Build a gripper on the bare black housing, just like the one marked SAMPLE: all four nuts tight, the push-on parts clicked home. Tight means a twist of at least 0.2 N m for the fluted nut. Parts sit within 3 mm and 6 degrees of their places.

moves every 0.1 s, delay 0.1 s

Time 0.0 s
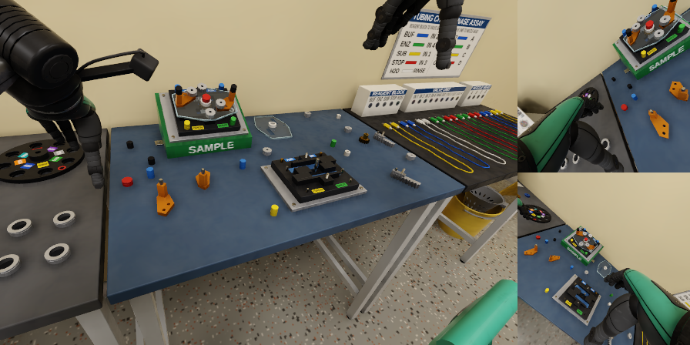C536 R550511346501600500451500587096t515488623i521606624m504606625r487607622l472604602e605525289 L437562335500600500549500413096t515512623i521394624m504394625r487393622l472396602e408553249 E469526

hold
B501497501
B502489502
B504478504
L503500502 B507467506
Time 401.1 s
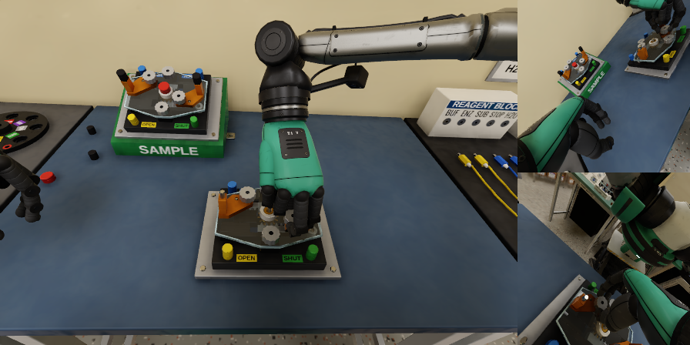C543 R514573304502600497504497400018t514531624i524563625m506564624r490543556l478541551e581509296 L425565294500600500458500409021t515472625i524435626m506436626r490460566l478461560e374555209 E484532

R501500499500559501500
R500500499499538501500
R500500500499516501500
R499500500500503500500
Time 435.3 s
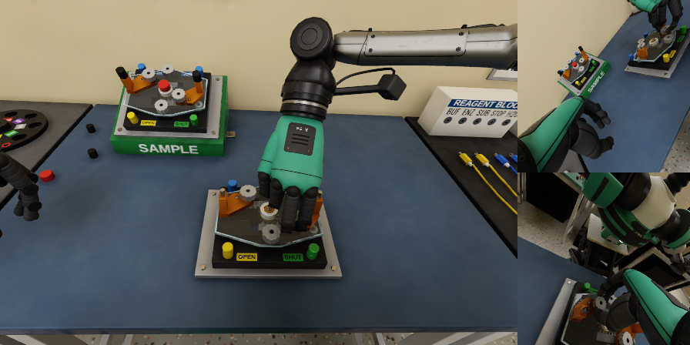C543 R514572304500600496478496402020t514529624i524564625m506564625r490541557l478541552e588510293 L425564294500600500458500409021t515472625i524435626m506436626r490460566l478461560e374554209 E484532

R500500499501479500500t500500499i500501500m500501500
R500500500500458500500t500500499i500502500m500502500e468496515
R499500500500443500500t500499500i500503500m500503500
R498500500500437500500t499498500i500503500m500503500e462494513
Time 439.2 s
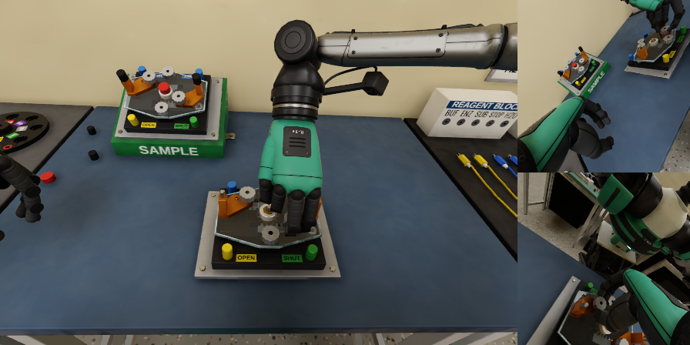C543 R514573304501600496504496400022t514528624i524565625m506566625r491540558l479540553e584511296 L425565294500600500458500409021t515472625i524435626m506436626r490460566l478461560e374555209 E484532

R499500500500437500500i500503500m500502500e463495512
R499499499500436500500i500502500e469495508
R500499499500440500500i500499500e477491503
R500499499500461499500t500498500i500500501m500501500r500500502l500500502
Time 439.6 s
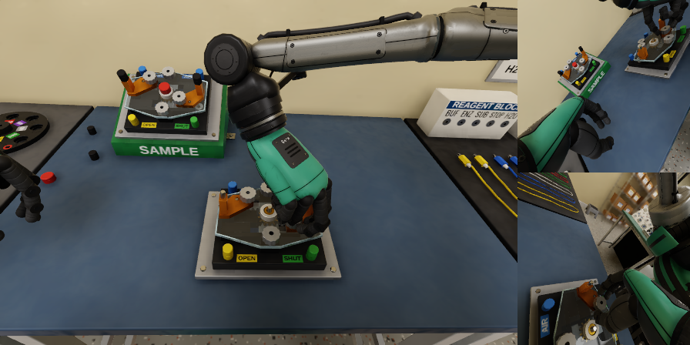C543 R514573304502600497579497439026t514527624i524568625m506568625r491540558l479540554e570509301 L425565294500600500458500409021t515472625i524435626m506436626r490460566l478461560e374555209 E484532

Rt501498500i500501500r499501505l500500503
Rm500501500l500500503
Rr500500503l500500503
Rr500500502
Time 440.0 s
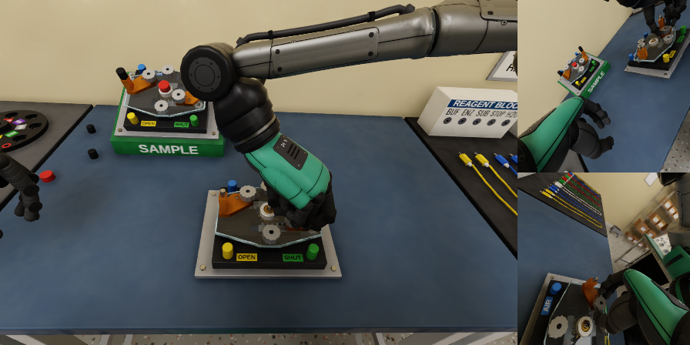C543 R514572304504600498591496459029t515525624i524569625m506569625r490540563l478540557e567506301 L425565294500600500458500409021t515472625i524435626m506436626r490460566l478461560e374554209 E484532

R500500499r500500502
R500501499r500500502l501500501
R500501499r500500502
hold
Rl500500501
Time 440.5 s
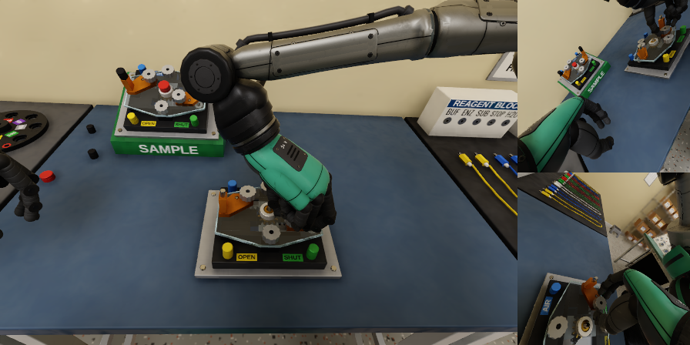C543 R514573304504600498591496459029t515525624i524569625m506569625r490540566l479540559e567507301 L425565294500600500458500409021t515472625i524435626m506436626r490460566l478461560e374554209 E484532

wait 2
Rt500504500i500497500m500496500
R500500500500502500500
R500500500500504500500i500497500m500496500
R500500500500510500500t500499500i499501500m499500500
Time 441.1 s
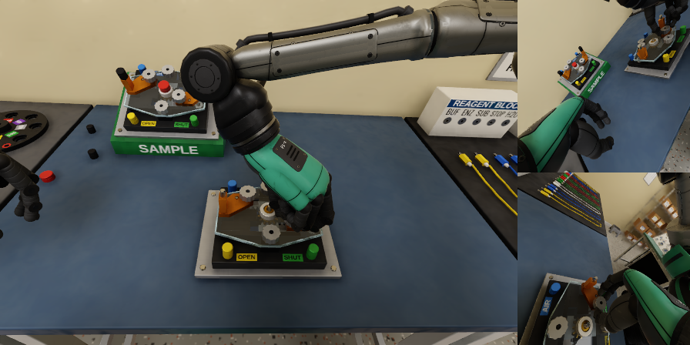C543 R514573304504600498591496458023t515528624i524566625m506566625r490540566l479540560e567507301 L425565294500600500458500409021t515472625i524435626m506436626r490460566l478461560e374554209 E484532

R500500500501527500500t501513497i499495499m500494498r500500498l500500499
R501500500501545500500t502521494i498491498m500490496r500500497l501500497e516506498
R501500500500556500500t502517495i499492498m500492497e524503494
R501500500500561501500t503518494i499492498m499492497r500500497l501500497
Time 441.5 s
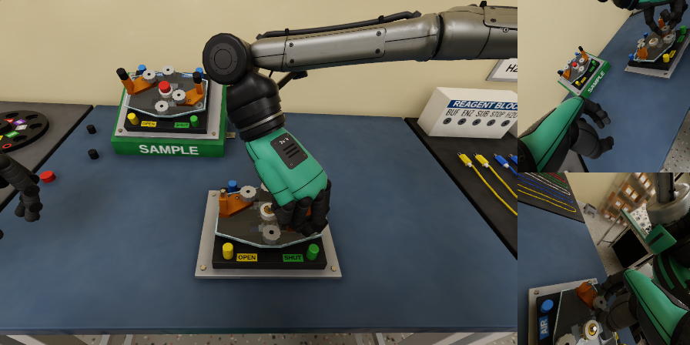C543 R514573304503600498563496423019t514530624i524565625m506564625r490540564l479540558e570509301 L425565294500600500458500409021t515472625i524435626m506436626r490460566l478461560e374555209 E484532

R501500500500563501500i499492497r500500497e540506486
R501499500499559500500t503521493i498489497m500489496l500500498
R501499499499539500500i498488497m500489496r500500497l500500498
Rt504522492l500500498
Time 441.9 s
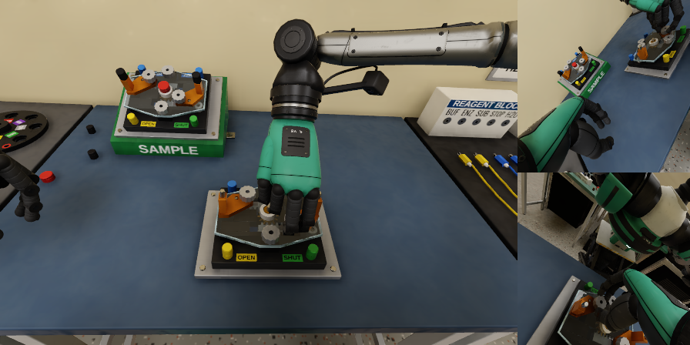C543 R514573304501600496485496401018t514531624i524565625m506564625r490540561l479540555e584510295 L425565294500600500458500409021t515472625i524435626m506436626r490460566l478461560e374554209 E484532

Rt504520493i499490497m499490496r500501497l500501498
Rt504516495i499492498m500492497l500501498
Rt502511497i499495498m500495498
R500500499500498501500t500504499i499498499m500498499r500499501l500499500
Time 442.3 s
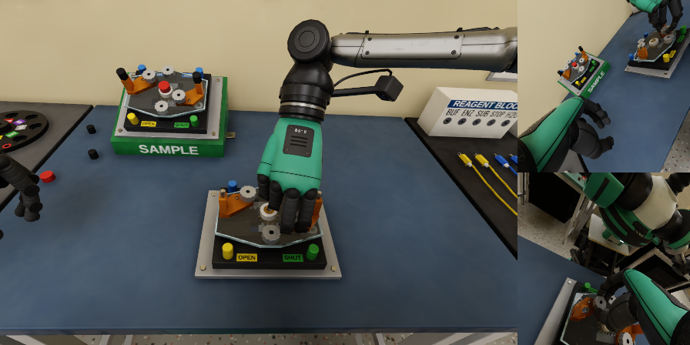C543 R514573304501600496480496402018t514530624i524564625m506563625r490541558l479541552e588511294 L425565294500600500458500409021t515472625i524435626m506436626r490460566l478461560e374554209 E484532

R500500500500493500500t499500500i499500500m500501500l500499501e495497502
R500500500500473500500t500499500i500501500
R499500499500451500500t500499500i500502500m500502500e464492515
R498500499500439500500t500499500i500503500m500502500
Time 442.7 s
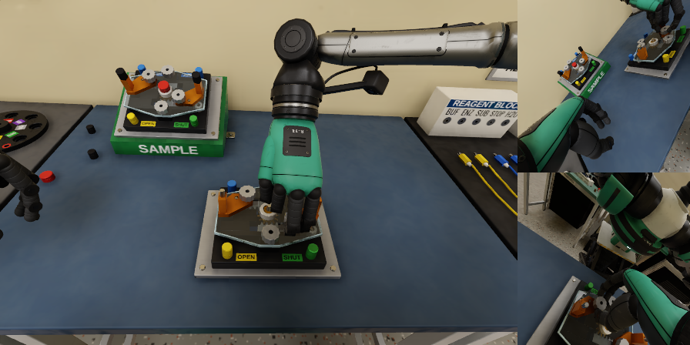C543 R514573304501600496504496400022t514528624i524566625m506565625r491540559l478540553e584511295 L425565294500600500458500409021t515472625i524435626m506436626r490460566l478461560e374554209 E484532

R499499500500437500500t500498500i500503500m500503500e464493511
R500500499500437500500
R500499499501441500500r500500501l500500501e478489502
R500499499501461499500t500499500m500501500r500500502l500500503
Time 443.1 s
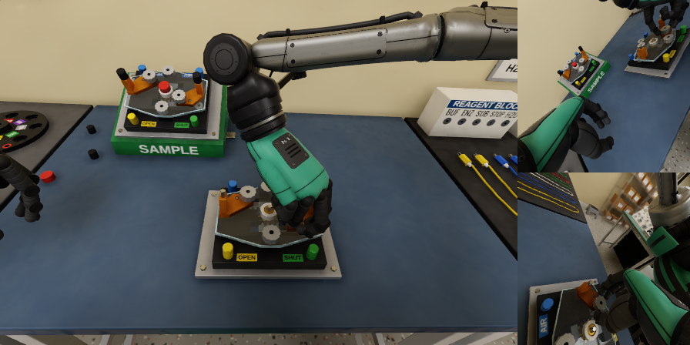C543 R514573304502600497580496440027t514526624i524569625m506568625r491540559l478540553e570509301 L425565294500600500458500409021t515472625i524435626m506436626r490460566l478461560e374555209 E484532

R500499500500484499500t501499500m500501500r500501505
Rl500500503
R500500501500500500500l500500503
Rt500502500i500498500m500498500r499500503l501499503
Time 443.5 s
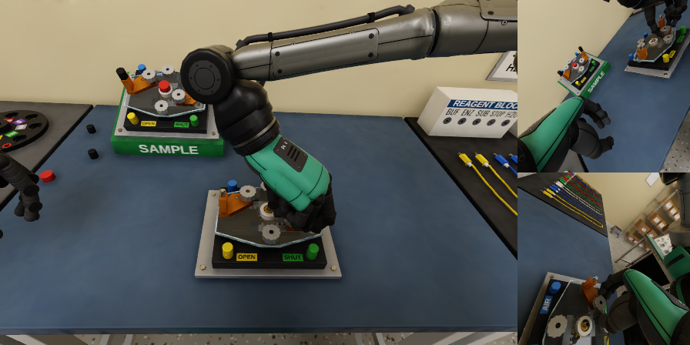C543 R514573304503600498592496460029t515525624i524569625m506569625r491540563l478540557e567506301 L425565294500600500458500409021t515472625i524435626m506436626r490460566l478461560e374554209 E484532

R500499499500501500500t500504500i500496500m500495500
R500500499500503500500r500500502e499497499
R500500500500505500500t500503500i500499500m500499500
R500500500500509500500t502517495i499492498m500493497r500500498l500501499
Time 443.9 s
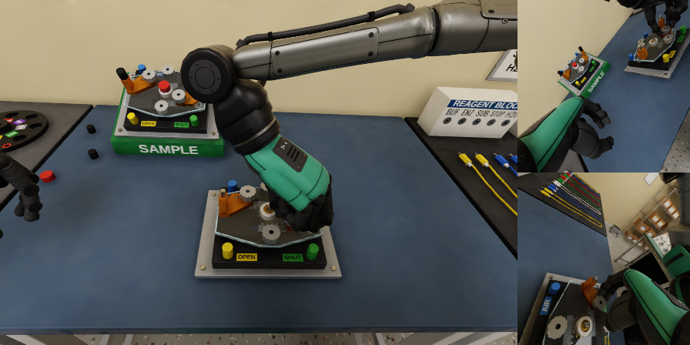C543 R514573304504600498591496458022t515528624i524566625m506565625r490540566l479539559e567506301 L425565294500600500458500409021t515472625i524435626m506436626r490460566l478461560e374555209 E484532

R501500500500526500500t503525491i498488496m500489495r500500497l501500497
R501500501500545500500t502516495i499492498m500493497r500500497l501500497e514504498
R501500501500557500500t503516495i498492498r500500497l501500497
R502499500500562500500t503517494i498491497m500494497r500500497e532504491
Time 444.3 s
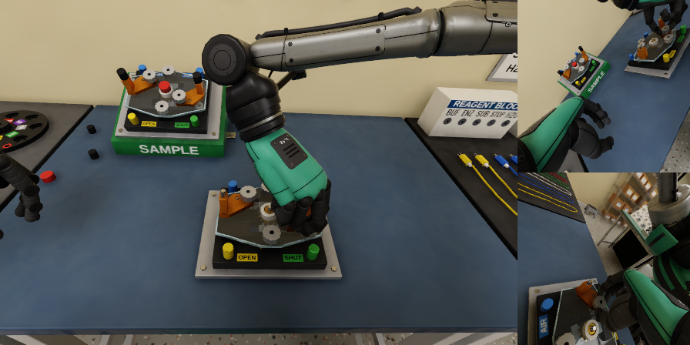C543 R514573304503600497564496423018t514531624i524565625m506563624r490540563l479539557e569507300 L425565294500600500458500409021t515472625i524435626m506436626r490460566l478461560e374555209 E484532

R502499500500563500500t504520494i498489497m500491497r500500497l500500498
R502499500500560500500r500500497l500500498
R501499499499539500500l500501498e533514488
R501499499499516500500t504518494i499490497m500493497r500501497l500501498
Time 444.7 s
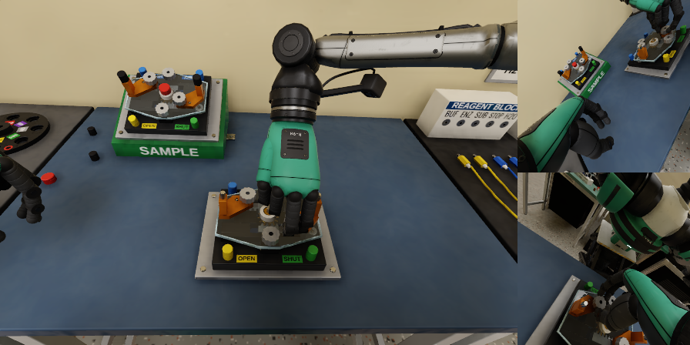C543 R514574304501600497486497401018t514530624i524565625m506563624r490540559l479539554e584510296 L425566294500600500458500409021t515472625i524435626m506436626r490460566l478461560e374555209 E484532

Rt504515495i499492498m500494498l500501498
Rt504513496i499494498m500496498
Rt503509498i499496499m500497499
R501500499500498501500t501503500i500498500m500499500
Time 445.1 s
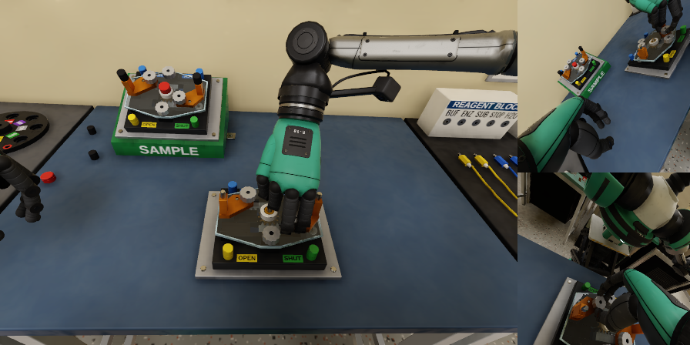C543 R514573304501600496480496402019t514530624i524565625m506563625r491541557l479540552e587512294 L425565294500600500458500409021t515472625i524435626m506436626r490460566l478461560e374555209 E484532

R501500499500493501500t499500500i500500499m500500499r500500501l500500501
R500500499500473500500t500499500i500501500m500501500e479496510
R500500499501451500500t500499500i500502500m500502500
R499500500500439500500t500499499i500503500m500502500e458494516
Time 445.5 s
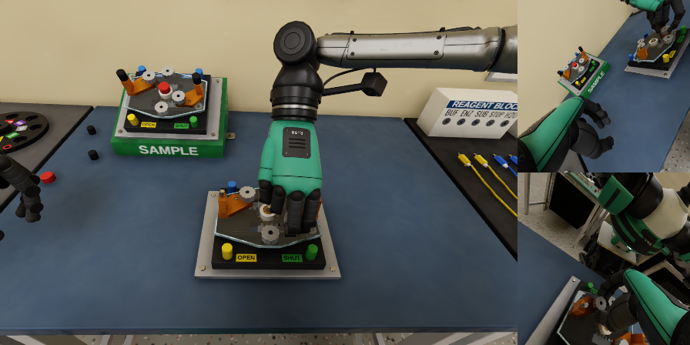C543 R514573304501600496505496400023t514527624i524566625m506565625r491541558l478540552e584512296 L425565294500600500458500409021t515472625i524435626m506436626r490460566l478461560e374554209 E484532

R499500500500437500500t500498500m500503500
R499499499500437500500e470492507
R499499499501441500500t500498500m500502500r500500502l500500502e475481500
R499499499501461499500t501499500r500500504
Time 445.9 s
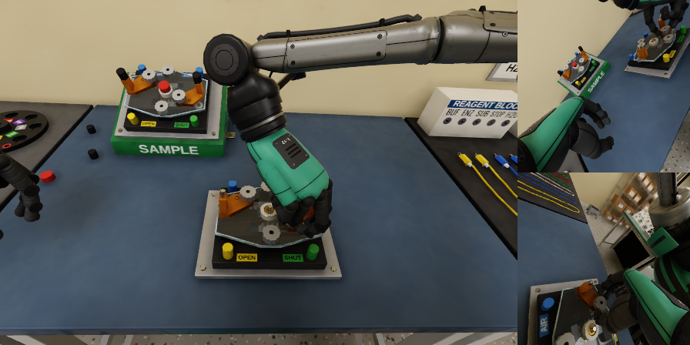C543 R514573304502600497580497440027t514526624i524568625m506568625r491541558l478540553e570510301 L425565294500600500458500409021t515472625i524435626m506436626r490460566l478461560e374555209 E484532

R500499499500484499500t501499500m500501500l501498503
Rl501498503
R501500501500500500500i500501500r499500502l501499503
Rt501502500i499499500m500498500r499500504l500500504
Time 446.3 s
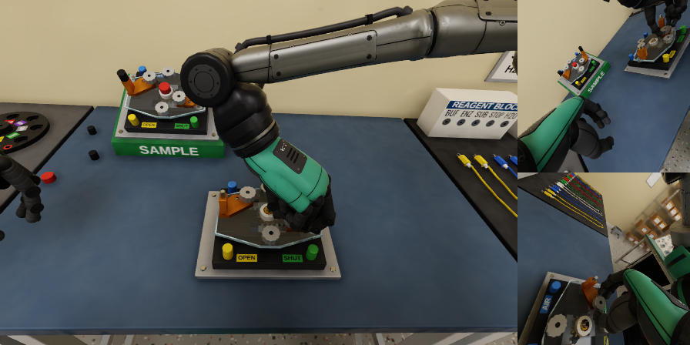C543 R514573304503600498592496461029t514525624i524569625m506569625r491541562l479539556e566506301 L425565294500600500458500409021t515472625i524435626m506436626r490460566l478461560e374555209 E484532

R500499500501501500500t501505500i499497500m500496500
R500499499500503500500
R500499500500505500500t500503500i500497500m500497500
R500500500500509500500t500505499i500499500
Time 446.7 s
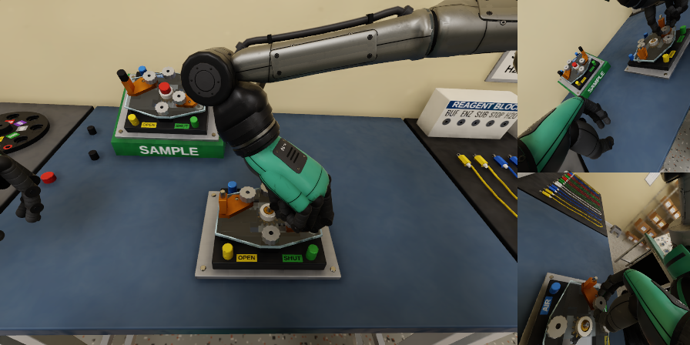C543 R514573304504600498591496459023t515528624i523566625m506565625r490541566l479539560e567506301 L425565294500600500458500409021t515472625i524435626m506436626r490460566l478461560e374555209 E484532

R500500500500526500500t502519494i499493498m499492497r500500498l500501498e505501499
R500500500500545500500t504530488i498487496m499487494r500500497l501500497
R501500501500557500500t504528489l501500497e523504495
R502500500500562500500t503525491i498486496m500487495r500500497l501501497
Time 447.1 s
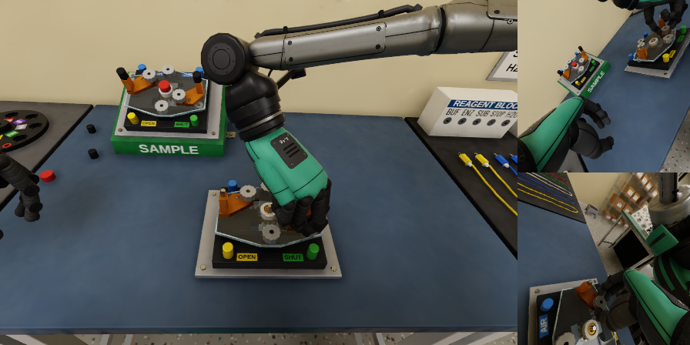C543 R514573304503600498565496424018t515532623i523566625m506564624r490541564l479539558e569506300 L425565294501600500458500409021t515472625i524435626m506436626r490460566l478461560e374554209 E484532

R502499500500563500500t503523491m500488495r500500497l501501497e540504486
R502499499500560500500t503522492i499488496m500489496e544512484
R501499499499539500500t503519494i499491498m500492497r500501497l500500498
R501499499499516501500t503516495i499493498m500493498l500500498
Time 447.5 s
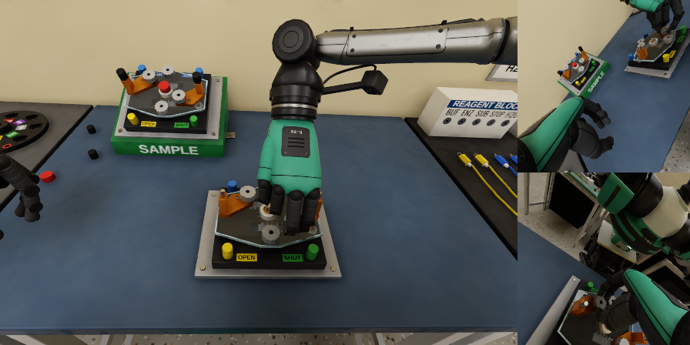C543 R514573304501600497487497401018t515531624i524565625m506564625r490541560l479540554e583509295 L425565294500600500458500409021t515472625i524435626m506436626r490460566l478461560e374554209 E484532

Rt503513496i499494498m500494498r500501497l500500498
R500500499t502511497i499495498m500495498r500501497l500501498
Rt502507498i499496499m500496498r500500498
R500500499500498500500t500503500i500499500m500499500r500500501l500500501
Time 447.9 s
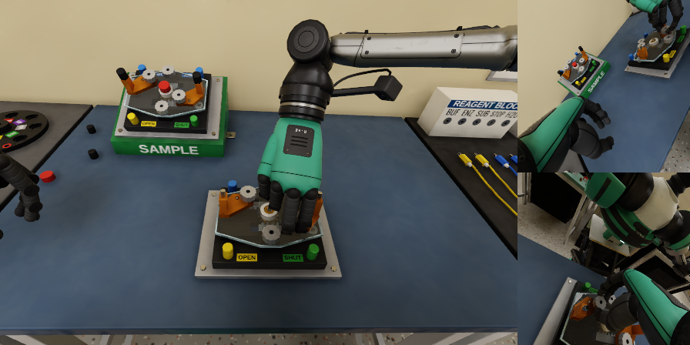C543 R514573304500600496481496402019t515530624i524565625m506564625r490542557l478541552e587511294 L425565294500600500458500409021t515472625i524435626m506436626r490460566l478461560e374554209 E484532

R500499499500493500500t499500500i500501500m500501500
R500500499500473500500t500499500i500501500m500502500
R499500500500451500500i500502500m500502500e466498516
R498500500500439500500t500499499i500503500m500502500e458494516
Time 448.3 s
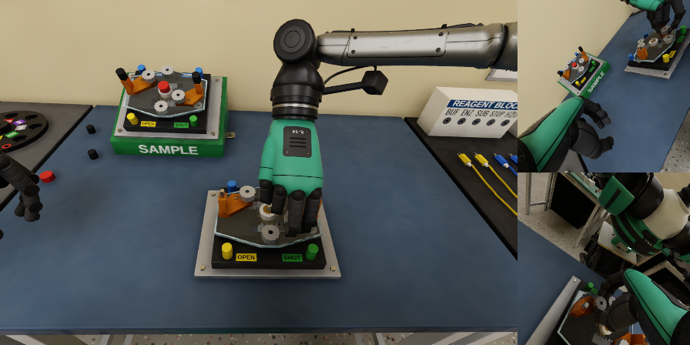C543 R514573304501600496506496400023t515528624i524566625m506566625r490542558l478540553e584511296 L425565294500600500458500409021t515472625i524435626m506436626r490460566l478461560e374554209 E484532

R498500499500437500500t500498499m500503500
R500499499500437500500i500501500e469493507
R500499499500441500500t500498500r500500502l500500502e476482500
R500499499501461499500t500498501
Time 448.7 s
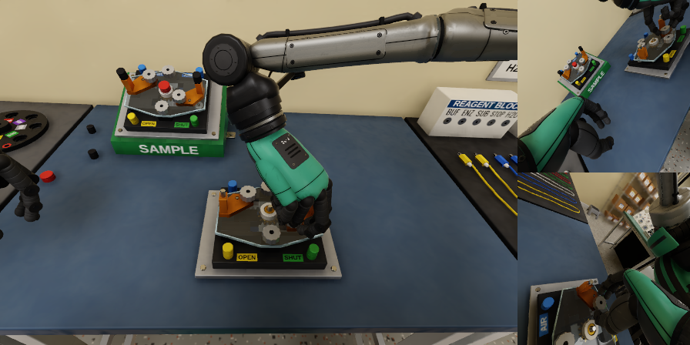C543 R514573304502600497580497441028t515526623i524569625m506569625r490542558l478540553e570509301 L425565294500600500458500409021t515472625i524435626m506436626r490460566l478461560e374554209 E484532

R500499499501484499500
Rr500500502l500500502
R500500501500500500500
Rt501503500i500498500m500498500r500499505l501499504
